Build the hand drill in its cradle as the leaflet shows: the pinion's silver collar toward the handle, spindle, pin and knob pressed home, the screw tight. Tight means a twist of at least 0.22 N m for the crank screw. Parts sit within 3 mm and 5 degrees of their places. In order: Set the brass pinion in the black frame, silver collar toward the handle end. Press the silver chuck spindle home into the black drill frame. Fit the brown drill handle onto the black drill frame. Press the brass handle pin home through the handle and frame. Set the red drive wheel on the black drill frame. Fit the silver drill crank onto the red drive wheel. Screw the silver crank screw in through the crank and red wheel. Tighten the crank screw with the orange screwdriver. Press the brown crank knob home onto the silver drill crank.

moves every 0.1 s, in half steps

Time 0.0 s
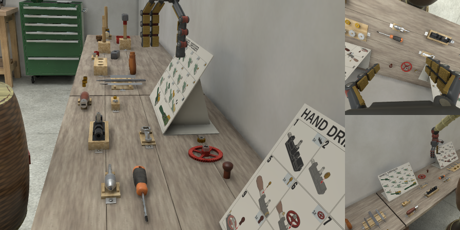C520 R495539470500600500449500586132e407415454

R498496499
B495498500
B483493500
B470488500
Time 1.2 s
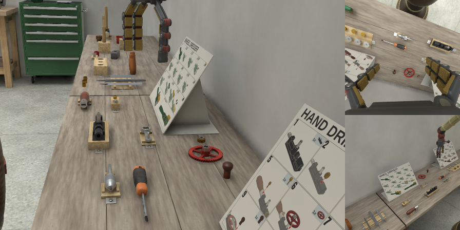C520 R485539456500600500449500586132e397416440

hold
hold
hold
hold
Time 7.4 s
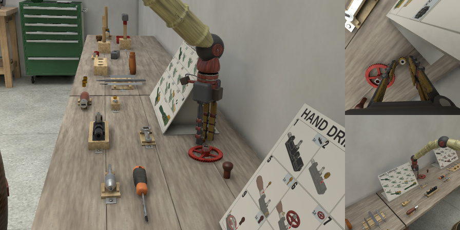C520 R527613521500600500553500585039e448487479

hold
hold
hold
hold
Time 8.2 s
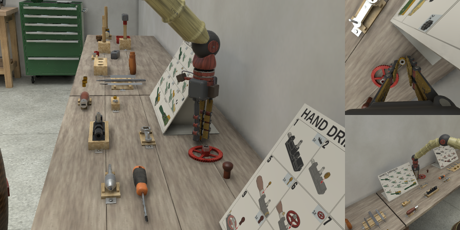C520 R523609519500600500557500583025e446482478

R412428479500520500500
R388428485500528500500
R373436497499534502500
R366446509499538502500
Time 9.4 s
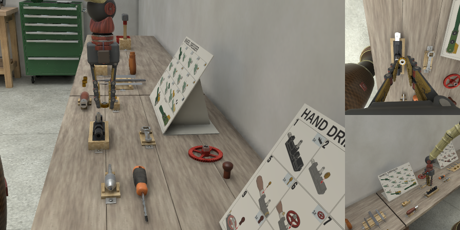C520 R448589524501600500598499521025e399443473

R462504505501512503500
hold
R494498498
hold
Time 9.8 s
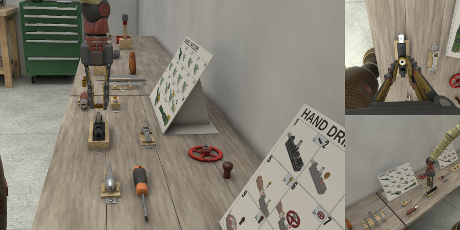C520 R444590524500600500598500518025e397442473

hold
hold
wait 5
R498506499
R496516499
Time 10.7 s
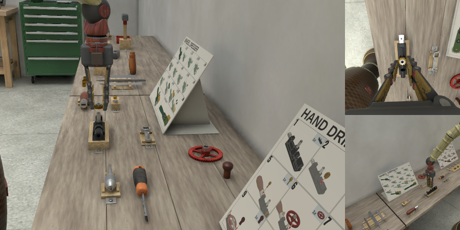C520 R444591524500600500598500518025e397443473

R496518499
R499510497
R500506496
R500506494
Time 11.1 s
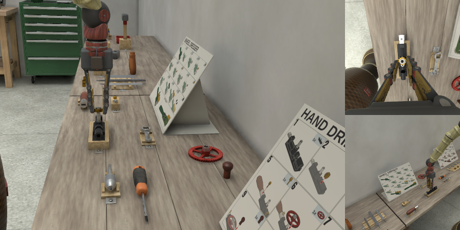C520 R444594524500600500598500518025e398444475

R498506493
R500504494
R501502492
R499502491
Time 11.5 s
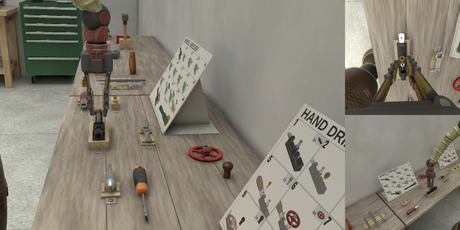C520 R444595524500600500598500518025e399445475

R499500491
R500498489
hold
hold
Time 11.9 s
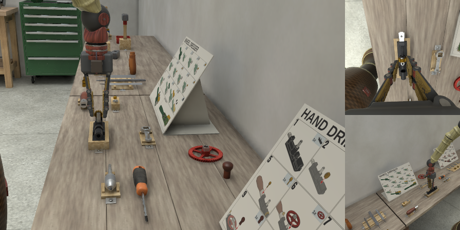C520 R444596522500600500598500518025e399445475

R499494504
R497488507
R500470506
R499450502
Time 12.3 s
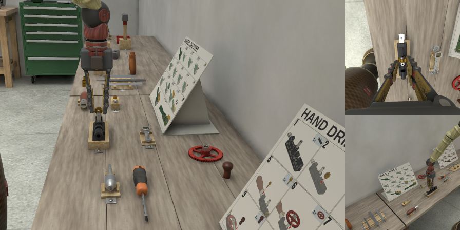C520 R444593524500600500598500518025e398444474

R499432497
R500432489
R507464458
R513506426
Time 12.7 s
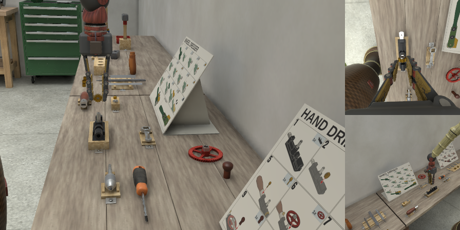C520 R445582521501600500598499518025e393438467

R511550427
R507572453
R501566475
R501540487
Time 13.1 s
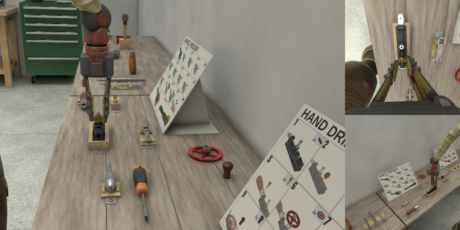C520 R447596510500600500598500518025e399442468

R499516491
hold
hold
hold
hold
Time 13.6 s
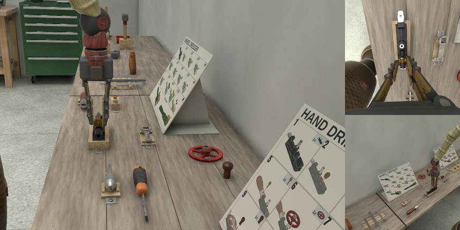C520 R447597509500600500598500518025e400443468

hold
hold
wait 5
R499496497496500499500
R499496497492500499500
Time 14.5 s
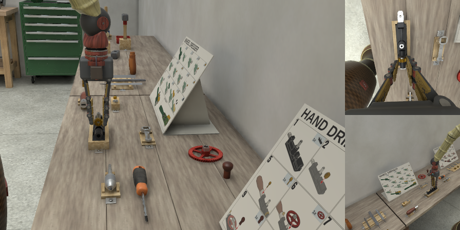C520 R447597509500600499598500518025e400443469

R499496497490500498500
R499498497490500498500
R500500496
hold
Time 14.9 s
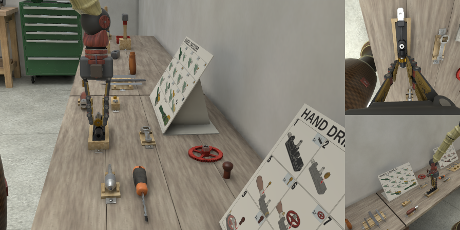C520 R447597509501600492598500518025e400444471

R500502496
R499504497
R498508499
R500506500
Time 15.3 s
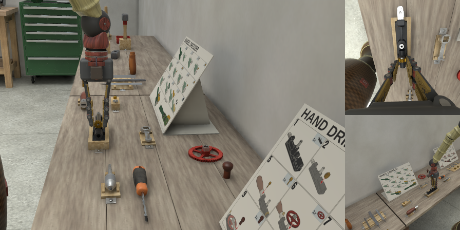C520 R447599509501600492598500518025e401445472

R499506497
R499508497
R499510497
R501508498
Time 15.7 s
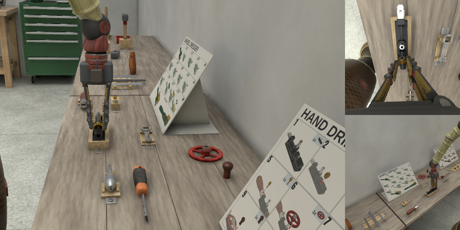C520 R447601509501600492598500518025e402446473

R499496497
R498492499
hold
hold
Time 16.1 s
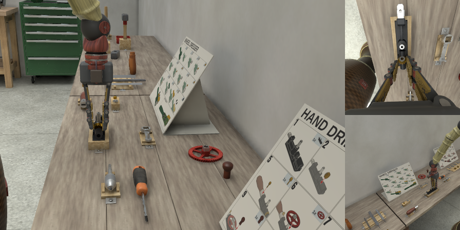C520 R447601509501600492598500518025e402446473

R501496498
hold
R501494498
R499480497
R499468497
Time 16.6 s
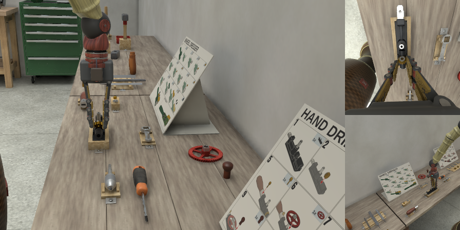C520 R447599509501600492598500518025e402445472

R499472497
hold
hold
hold
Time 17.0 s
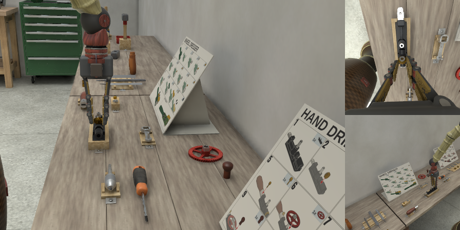C520 R447596509501600492598500518025e400444471

hold
hold
hold
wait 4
R498476506502500501500
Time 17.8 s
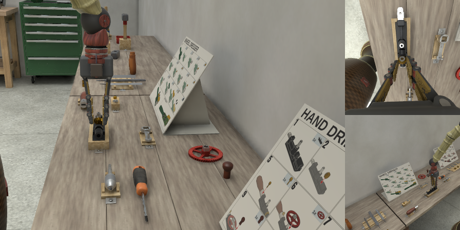C520 R447596509501600492598500518025e400444471

R496452516504500501500
R494430534506500500500
R492430548508500501500
R493476553508500501500
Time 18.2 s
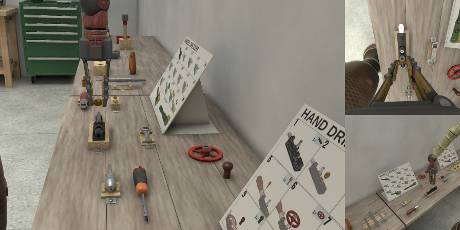C520 R445583517501600497598500518025e394439468

R493530547506500502500
R495548530504500501500
R498534516504500501500
R497520503
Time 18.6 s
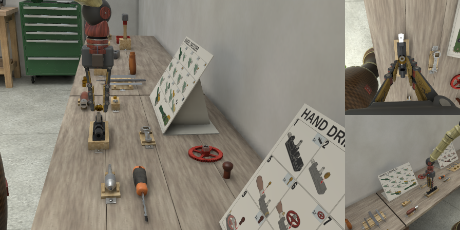C520 R445592524500600499598500518025e398443474

R497514497
R497510497
R499508497
R499506497
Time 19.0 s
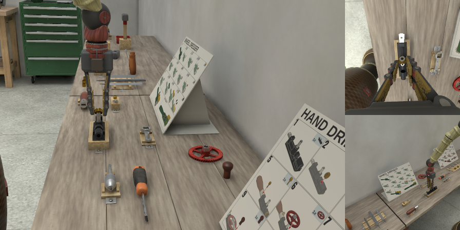C520 R444595524500600500598500518025e399445475

R500504494
R501500492
R502500490
R500500489
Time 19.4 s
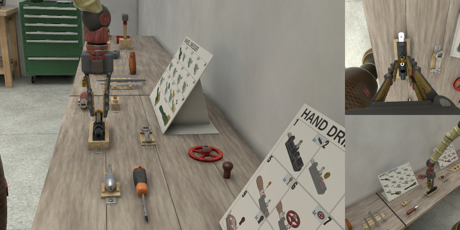C520 R445596523500600500598500518025e400445475

R499500491
R498498493
hold
R499494502
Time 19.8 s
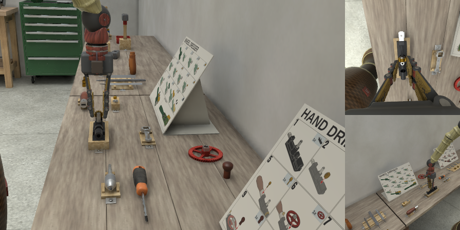C520 R445596522500600500598500518025e400445474

R497488507
R498470506
R499450502
R501432498
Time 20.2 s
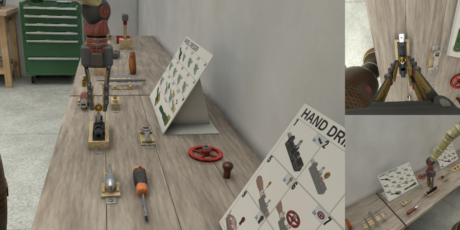C520 R444591523500600500598500518025e397443473

R502432490
R506464457
R511506425
R510550429
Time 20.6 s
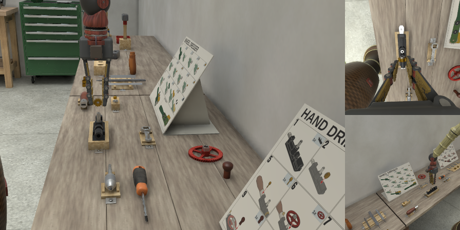C520 R446585513500600500598500518025e394438466

R507572453
R503566475
R501540487
R499514491501500498500
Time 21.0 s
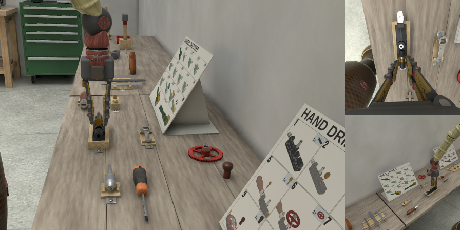C520 R447597509499600500598501518025e400443468

hold
R500496496
hold
hold
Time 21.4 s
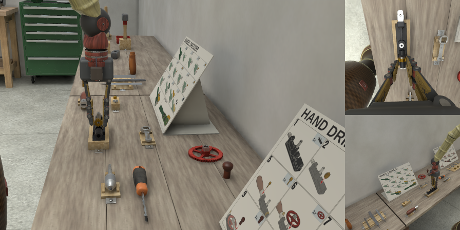C520 R447597509500600500598500518025e401444468

hold
hold
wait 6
R498498495500502500500
hold
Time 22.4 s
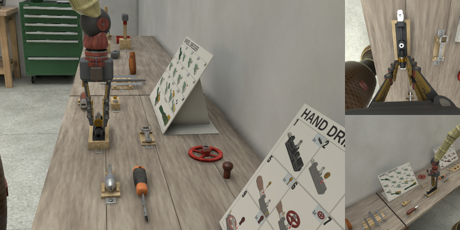C520 R447598508500600500599500517025e401444468

R500500496
R501502498
R499506497
R499506497
